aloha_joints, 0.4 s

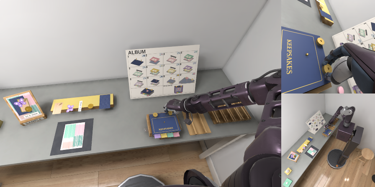R joints 78 61 -134 98 -16 -6 93, 413 -252 928, 0 1 -100, 77 64 1, 12, tips 2 27 102, 20 48 104, 7 56 105, -8 34 49, -18 33 44. Torso joints 864. Base. Camera 121 -21 1576, 57 -14 -81, -24 -97 0
[1.356, 1.062, -2.347, 1.711, -0.272, -0.107, 1.619, 0.15, 0.002, 0.027, 0.102, 0.020, 0.048, 0.104, 0.007, 0.056, 0.105, -0.008, 0.034, 0.049, -0.018, 0.033, 0.044, 0.864, 0.000, 0.000, 0.000]

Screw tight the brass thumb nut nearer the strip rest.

[1.348, 1.061, -2.349, 1.775, -0.175, -0.294, 1.672, 0.00, 0.024, 0.053, 0.091, 0.018, 0.041, 0.101, 0.005, 0.038, 0.096, -0.009, 0.035, 0.047, -0.018, 0.034, 0.043, 0.864, 0.000, 0.000, 0.000]
